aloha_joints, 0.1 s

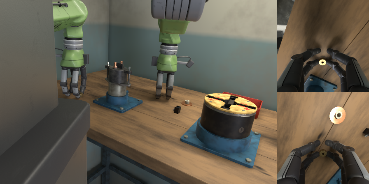R joints 3 8 38 40 148 104 -36, 553 -220 14, 0 1 -100, -100 0 0, 11, tips 18 -13 146, 18 13 145, -18 17 146, -18 -18 146. L joints -16 9 10 78 41 -120 -124, 487 85 15, 0 0 -100, 100 0 0, 14, tips 18 17 146, 18 -13 145, -18 -18 146, -18 17 146. Torso joints 773. Camera -175 -173 274, 94 6 -34, 9 -99 7
[-0.273, 0.152, 0.173, 1.370, 0.710, -2.091, -2.159, 0.11, 0.018, 0.017, 0.146, 0.018, -0.013, 0.145, -0.018, -0.018, 0.146, -0.018, 0.017, 0.146, 0.050, 0.138, 0.668, 0.701, 2.576, 1.819, -0.620, 0.09, 0.018, -0.013, 0.146, 0.018, 0.013, 0.145, -0.018, 0.017, 0.146, -0.018, -0.018, 0.146, 0.773]

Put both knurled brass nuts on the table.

[-0.273, 0.154, 0.171, 1.367, 0.708, -2.089, -2.160, 0.44, 0.018, 0.037, 0.147, 0.018, -0.037, 0.146, -0.018, -0.037, 0.146, -0.018, 0.037, 0.146, 0.050, 0.140, 0.667, 0.700, 2.576, 1.819, -0.620, 0.25, 0.018, -0.024, 0.147, 0.018, 0.024, 0.147, -0.018, 0.024, 0.147, -0.018, -0.025, 0.147, 0.773]
